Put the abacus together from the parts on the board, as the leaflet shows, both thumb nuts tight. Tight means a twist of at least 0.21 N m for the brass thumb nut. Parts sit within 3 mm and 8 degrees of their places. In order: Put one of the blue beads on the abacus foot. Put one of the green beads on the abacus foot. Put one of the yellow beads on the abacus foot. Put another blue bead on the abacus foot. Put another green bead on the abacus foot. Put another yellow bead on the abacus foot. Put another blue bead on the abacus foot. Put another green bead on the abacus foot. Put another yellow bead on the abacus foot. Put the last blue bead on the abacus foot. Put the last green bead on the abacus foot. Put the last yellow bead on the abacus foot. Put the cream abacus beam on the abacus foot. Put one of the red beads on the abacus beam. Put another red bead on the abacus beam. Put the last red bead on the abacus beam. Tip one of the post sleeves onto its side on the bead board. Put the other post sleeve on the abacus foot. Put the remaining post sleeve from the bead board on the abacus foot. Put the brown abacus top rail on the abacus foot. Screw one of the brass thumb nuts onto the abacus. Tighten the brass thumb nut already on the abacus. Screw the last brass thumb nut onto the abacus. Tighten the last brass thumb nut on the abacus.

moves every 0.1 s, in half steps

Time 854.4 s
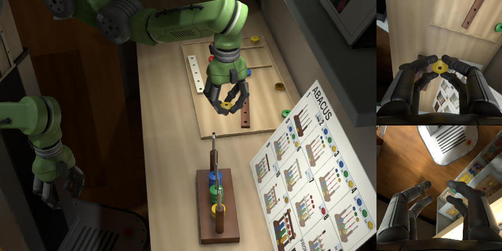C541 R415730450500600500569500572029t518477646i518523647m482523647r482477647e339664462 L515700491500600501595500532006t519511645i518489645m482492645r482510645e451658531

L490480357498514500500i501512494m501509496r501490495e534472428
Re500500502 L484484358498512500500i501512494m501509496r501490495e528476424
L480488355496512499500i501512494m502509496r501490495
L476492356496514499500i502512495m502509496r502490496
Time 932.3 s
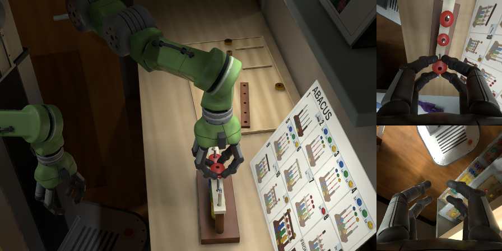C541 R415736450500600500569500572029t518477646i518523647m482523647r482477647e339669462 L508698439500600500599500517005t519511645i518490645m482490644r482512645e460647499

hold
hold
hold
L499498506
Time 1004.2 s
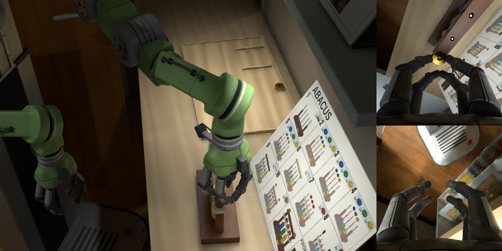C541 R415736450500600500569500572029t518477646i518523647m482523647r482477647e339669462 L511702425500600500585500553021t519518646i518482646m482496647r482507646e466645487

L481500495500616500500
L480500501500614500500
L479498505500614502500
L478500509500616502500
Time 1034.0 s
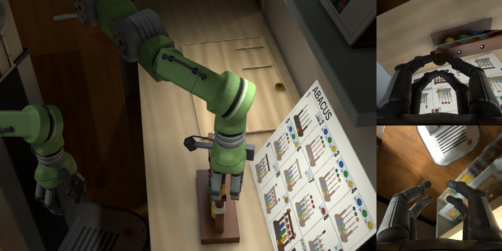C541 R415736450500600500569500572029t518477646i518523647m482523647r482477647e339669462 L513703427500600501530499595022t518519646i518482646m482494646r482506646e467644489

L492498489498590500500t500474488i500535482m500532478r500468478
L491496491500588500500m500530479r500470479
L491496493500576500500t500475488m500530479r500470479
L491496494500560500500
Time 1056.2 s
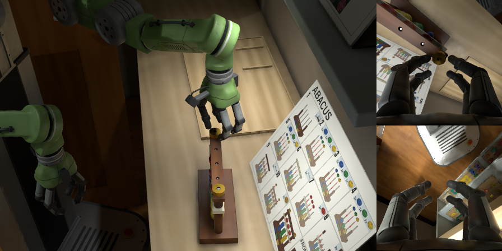C541 R415736450500600500569500572029t518477646i518523647m482523647r482477647e339670462 L511701476502600502434500576033t519524646i518475646m482476646r482524646e451653523

L486500510498390502500e493500509
L485500508498390502500e491506509
L483500505498388502500e489506508
L482498501498388500500e489506506
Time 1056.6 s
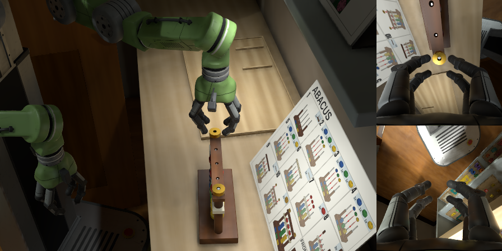C541 R415736450500600500569500572029t518477646i518523647m482523647r482477647e339670462 L508701477500600501400500506033t519524646i518475646m482476646r482524646e450654525

L482498499500388500500e489506504
L483498495500388500500e492504501
L485500492500388500500e494502499
L487504490500392500500e494498499
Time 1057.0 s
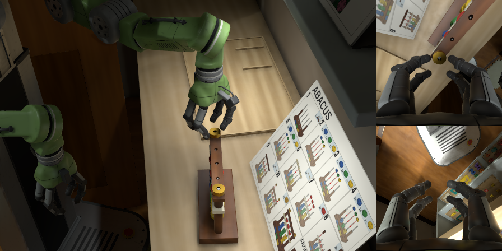C541 R415736450500600500569500572029t518477646i518523647m482523647r482477647e339671462 L504701476500600500427500432033t519524646i518475646m482476646r482524646e448655525

L489504490500406500500
L493502491500426500500
L497502495500458500500e498498498
hold
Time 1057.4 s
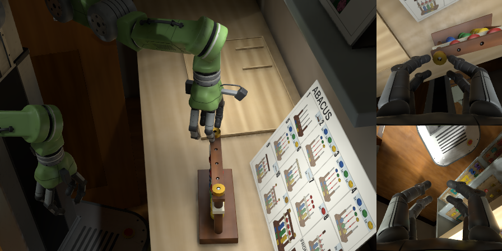C541 R415736450500600500569500572029t518477646i518523647m482523647r482477647e339671462 L503702474500600500471500404033t519524646i518475646m482476646r482524646e447653525

hold
L500498502500500500500
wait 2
L500500500t500498500i500502500m500502500r500498500
L500502500498500498500t500496500i500504500m500504500r500496500
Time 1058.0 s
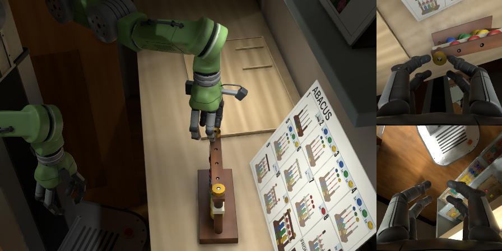C541 R415736450500600500569500572029t518477646i518523647m482523647r482477647e339671462 L503702474500600500472500404031t519523646i518476646m482477646r482523646e447653525

L500500500t500496500
Lt500496500i500504500m500504500r500496500
Lt500501500i500504500m500504500r500496500
L500498502500506500500t500501500i500501500r500496500
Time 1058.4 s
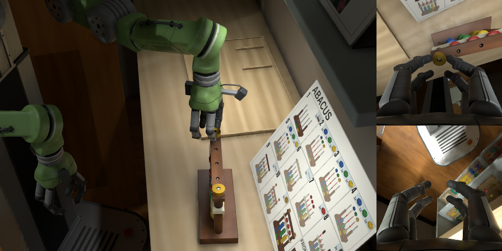C541 R415736450500600500569500572029t518477646i518523647m482523647r482477647e339671462 L503702474501600500472500404026t519522647i518479647m482481646r482518646e447654525

L501498506500530500500t500497499i500502499r500498499
L503498509500558500500t500492498i500509497m500506498r500494498
L506500513500588500500t500490497i500513496m500510496r500490496
Re500498500 L510500514500610500500t500490497i500513496m500511496r500490497e508526499
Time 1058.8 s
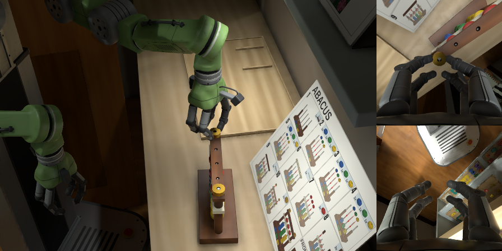C541 R415736450500600500569500572029t518477646i518523647m482523647r482477647e339671462 L504702476500600500431500428022t519519646i518481646m482489644r482511643e447655525

L514500512500622500500t500490497i500514495m500508497r500492497
L517500509500622500500t500490496i500515494m500505498r500495498
L517498505500622500500
L518498501500622498500i500515495
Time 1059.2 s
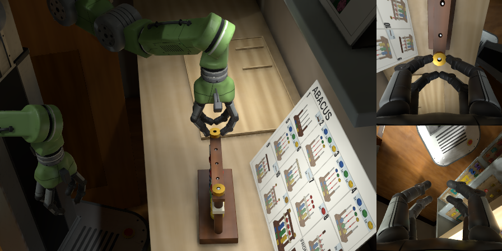C541 R415736450500600500569500572029t518477646i518523647m482523647r482477647e339671462 L508702477500600500400500507021t519518646i518481646m482493642r482507642e450660525

L517498497500624498500e515502492
L515498492500622498500e513494492
L514498488502622500500
L510500485500622500500
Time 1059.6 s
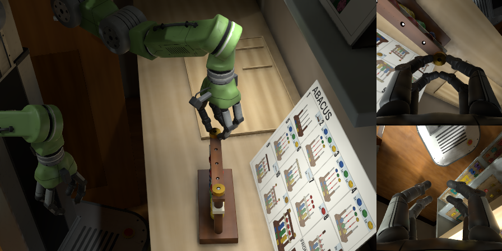C541 R415736451500600500569500572029t518477646i518523647m482523647r482477647e339670462 L511702475500600500442500581021t519519646i518482646m482493642r482507642e453660522

L506500485500624500500e510502485
L503498484500624500500e506498491
L499498484500622498500e504496490
L495500483500622498500e501500492
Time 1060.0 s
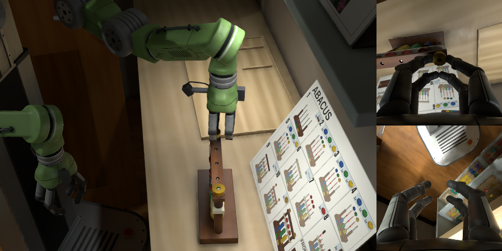C541 R415736450500600500569500572029t518477646i518523647m482523647r482477647e339670462 L512702472501600500526500597021t519519646i518482646m482493642r482507642e455660520

Re500498500 L490498484500622500500e499504492
L488498488500622500500e497502493
L485500490500622500500e492502497
L481500493500622500500e490500500
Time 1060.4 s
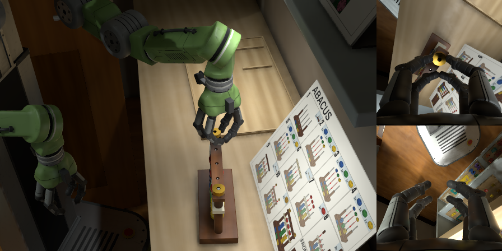C541 R415736450500600500569500572029t518477646i518523647m482523647r482477647e339670462 L510702469500600500591500542021t519519646i518482646m482493642r482507642e455661518

L480500497500622500500e489502502
L480500501500622500500e488504502
L481498505500624500500e487502506
Re500500500 L482498509500624500500e486498512
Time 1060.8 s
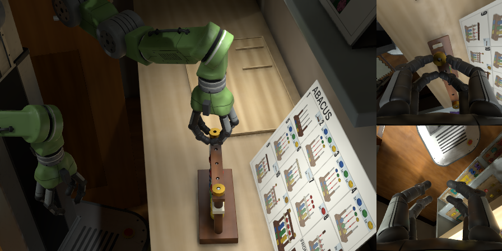C541 R415736450500600500569500572029t518477646i518523647m482523647r482477647e339669462 L506702469500600500590500456021t519519646i518482646m482493642r482507642e452661519

L484500512500622500500e486500510
L487500516500622500500e488504510
L491500519500622500500e490510513
L493500519500620500500
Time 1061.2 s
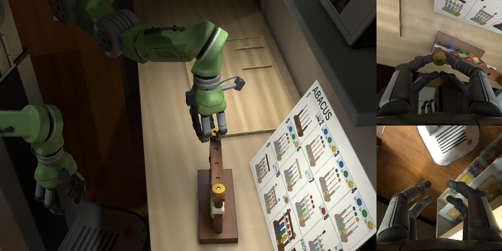C541 R415736450500600500569500572029t518477646i518523647m482523647r482477647e339670462 L503702472500600500524500403021t519519646i518482646m482493642r482507642e450662522

L497500516500604500500
L500500512500580500500
L501498508500546500500
hold
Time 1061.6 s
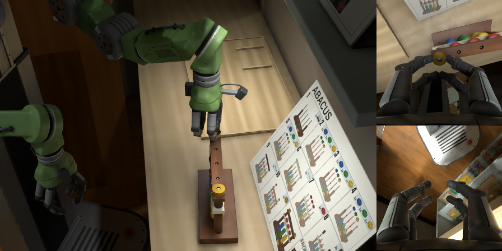C541 R415736451500600500569500572029t518477646i518523647m482523647r482477647e339670462 L503702474500600500476500403021t519519646i518482646m482493642r482507642e449665523

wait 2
Lt500495499i501507498m500501500r500499500
Lt500501500i500501500m500501500r500499500
Li500499500m500499500r500501500
L498498500500496500500t500501500i500499500m500498500r500502500
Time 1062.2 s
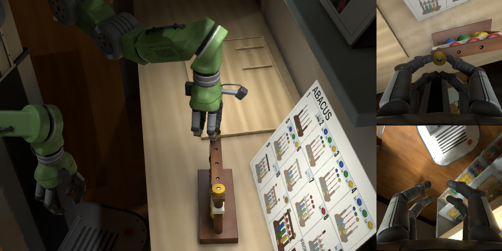C541 R415736450500600500569500572029t518477646i518523647m482523647r482477647e339670462 L503702474500600500477500403024t519520646i518480646m482492642r482508642e449665523

L499496496500472500500t500502500i500498500m500497500r500503500
L497496491500442500500t500503500i500498500m500497500r500503500
L500496488500410500500t500504499i500496499m500496500r500504500
L503496484500390500500t500501499i500497499
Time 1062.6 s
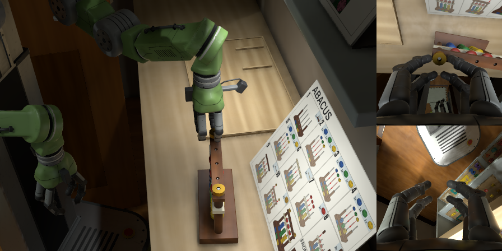C541 R415736450500600500569500572029t518477646i518523647m482523647r482477647e339670462 L503701472500600500524500403031t519524646i518477646m482489642r482511642e449662522

L507496483500380500500t500499500i500499500m500494501r500506501e506480487
L508498485500378500500t500500501i500499501m500491503r500509503
L512500490500378500500m500491503r500509503
L515498492500378498500m500492503r500508503
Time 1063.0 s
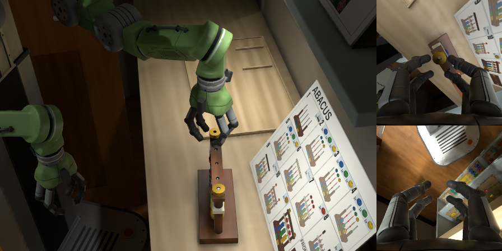C541 R415736450500600500569500572029t518477646i518523647m482523647r482477647e339670462 L506701469500600500590500457032t519524646i518475647m482480645r482520645e451657520

L517498497500378498500
L516498501498380500500m500497501r500503501
L517498505498380500500
L517500509500378500500
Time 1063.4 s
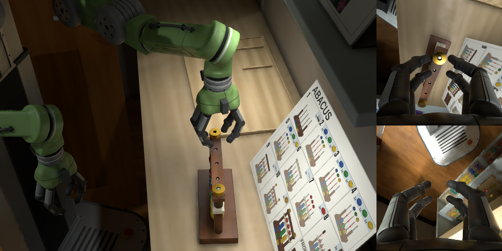C541 R415736450500600500569500572029t518477646i518523647m482523647r482477647e339670462 L509701469500600500591500541033t519524647i518475647m482476646r482524647e453651520

L514500512500378500500r500501500
L512498514500378498500t499501500e503490505
L507498517500378498500e501502506
L505498519500378500500e501504508
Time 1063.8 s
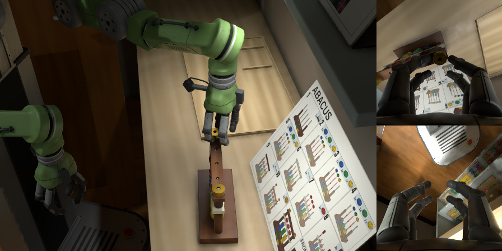C541 R415736450500600500569500572029t518477646i518523647m482523647r482477647e339670462 L512701471500600500526500596033t518525647i518475647m482476646r482525647e454649521

L501498520500378500500e498506510
L497498520500378500500e494508511
L493500519500378500500e490510513
L489498517500378500500
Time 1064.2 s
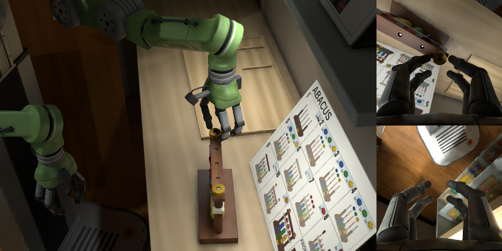C541 R415736450500600500569500572029t518477646i518523647m482523647r482477647e339671462 L511701475500600500443500582034t518525647i518475647m482476646r482525647e453650523

L485500516500378500500
L484500512500378500500
L483500507500380500500
L481498503500380500500
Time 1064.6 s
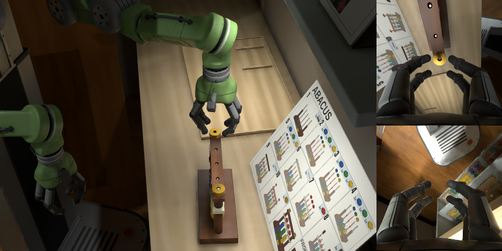C541 R415736450500600500569500572029t518477646i518523647m482523647r482477647e339671462 L508701477500600500400500509034t518525647i518475647m482476646r482525647e449647525

L480498501500378500500
L480498497500378500500
L483502491500378500500
L485504490500380500500
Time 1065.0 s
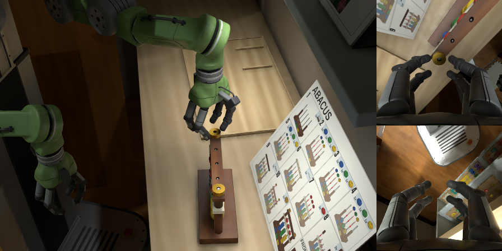C541 R415736450500600500569500572029t518477646i518523647m482523647r482477647e339671462 L505701476500600500429500429034t518525647i518475647m482476646r482525647e447649526

L489504490500396500500
L491502491500420500500
L497500495500454500500
hold
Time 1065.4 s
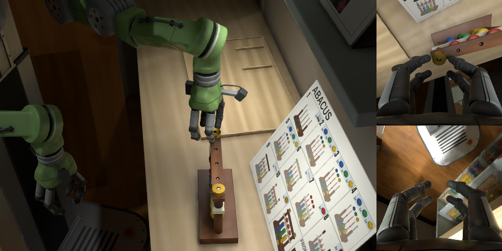C541 R415736450500600500569500572029t518477646i518523647m482523647r482477647e339671462 L503702474500600500470500404034t518525647i518475647m482476646r482525647e447649525

hold
hold
Re500498500 L498502500t500495500i500505500m500504500r500495500e500512500
Le500514500
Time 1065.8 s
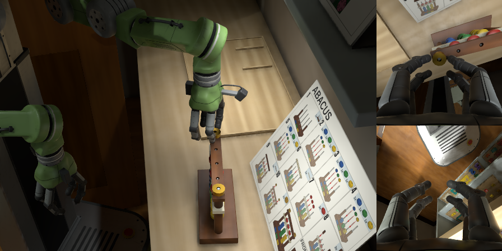C541 R415736450500600500569500572029t518477646i518523647m482523647r482477647e339671462 L503702474500600500470500405029t518522647i518478647m482478646r482523647e447650525

Lt500495500i500505500m500505500r500495500
Re500498500 L500498502t500495500i500505500m500504500r500495500e502510500
Lt500499500i500502499m500501500r500499500
L500498502500504500500t500496498i500508497m500506498r500494498
